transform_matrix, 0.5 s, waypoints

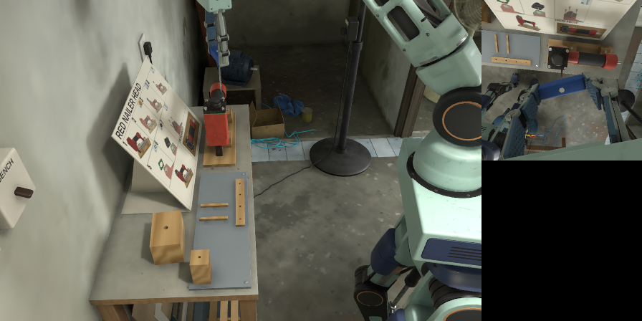R 558 -312 346, 0 -1 -100, 55 -84 1, 75. Base. Camera 293 633 783, 17 -75 -64, -98 -19 -4
matrix: 0.838 0.546 0.003 0.558 0.546 -0.838 -0.008 -0.312 -0.002 0.008 -1.000 0.346; gripper: 0.075
base: 0.000 0.000 0.000

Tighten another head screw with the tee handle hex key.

matrix: -0.086 0.996 0.007 0.559 0.996 0.086 -0.007 -0.323 -0.008 0.007 -1.000 0.337; gripper: 0.065
